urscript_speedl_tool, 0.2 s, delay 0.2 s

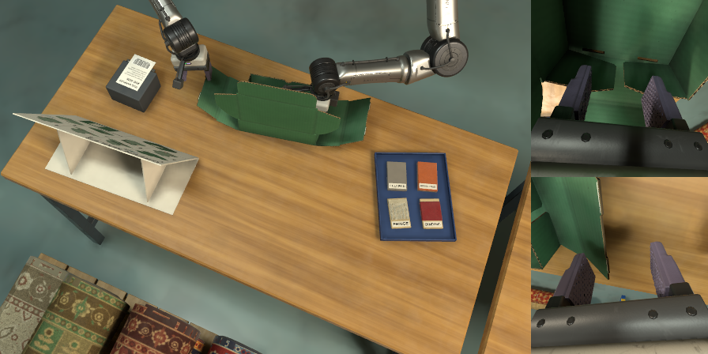R -220 1322 896, 11 99 -2, -99 11 5, 65. L 142 1364 795, 1 100 -1, 24 1 97, 59. Base. Camera 1449, -1 92 39, 100 1 0

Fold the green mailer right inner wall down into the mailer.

speedl(in_tool([0.008, 0.039, 0.127, 0.14, 0.00, 0.09]), a=5) # right
rq_move(79) # right
speedl(in_tool([0.000, 0.000, 0.000, 0.00, 0.00, 0.00]), a=5) # left
rq_move(92) # left
set_base([0.000, 0.000, 0.00])
